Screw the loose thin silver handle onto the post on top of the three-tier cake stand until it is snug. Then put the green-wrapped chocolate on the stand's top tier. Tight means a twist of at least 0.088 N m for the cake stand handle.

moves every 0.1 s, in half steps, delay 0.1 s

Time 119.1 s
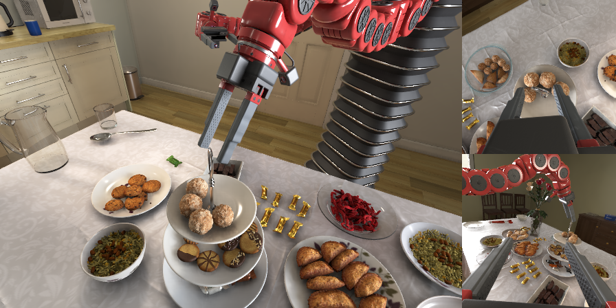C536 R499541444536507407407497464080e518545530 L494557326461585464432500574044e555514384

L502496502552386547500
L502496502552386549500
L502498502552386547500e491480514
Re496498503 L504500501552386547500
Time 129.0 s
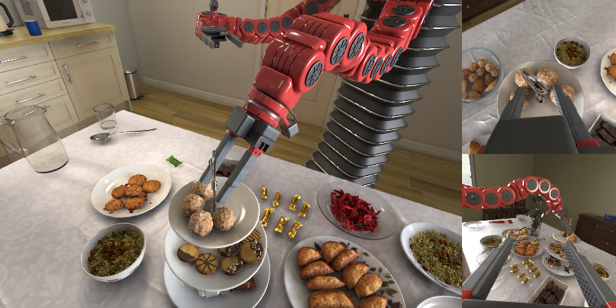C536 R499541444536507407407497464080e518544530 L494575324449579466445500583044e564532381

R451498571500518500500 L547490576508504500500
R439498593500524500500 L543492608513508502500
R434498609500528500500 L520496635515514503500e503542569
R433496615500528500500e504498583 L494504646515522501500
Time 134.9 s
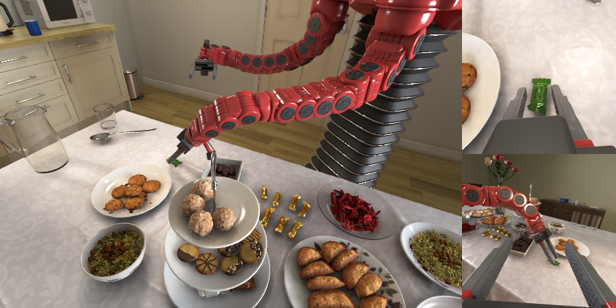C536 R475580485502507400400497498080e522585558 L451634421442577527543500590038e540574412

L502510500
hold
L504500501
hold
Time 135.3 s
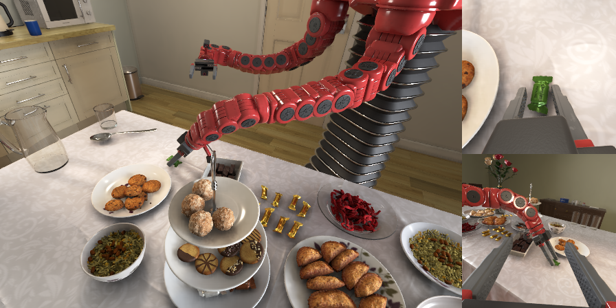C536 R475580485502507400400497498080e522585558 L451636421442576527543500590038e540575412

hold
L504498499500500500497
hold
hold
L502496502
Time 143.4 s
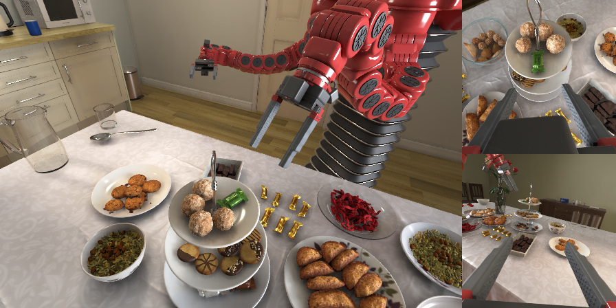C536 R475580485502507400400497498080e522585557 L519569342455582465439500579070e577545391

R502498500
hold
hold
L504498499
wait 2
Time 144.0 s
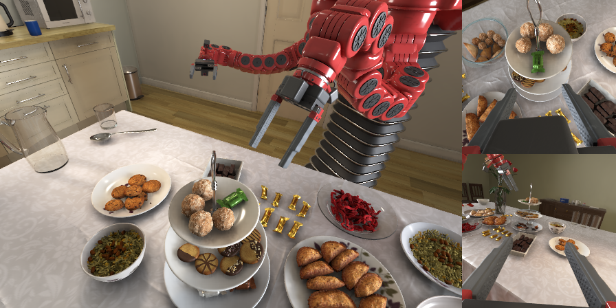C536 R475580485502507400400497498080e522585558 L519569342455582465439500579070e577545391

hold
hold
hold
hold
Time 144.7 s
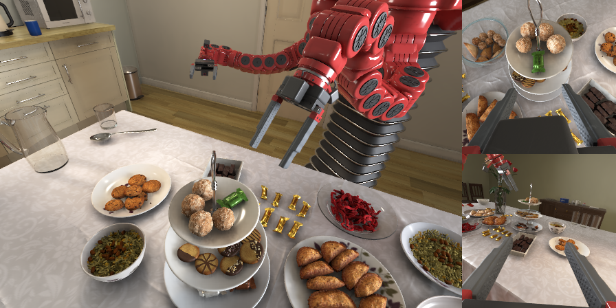C536 R475580485502507400400497498080e522585558 L519569342455582465439500579070e577545391

done
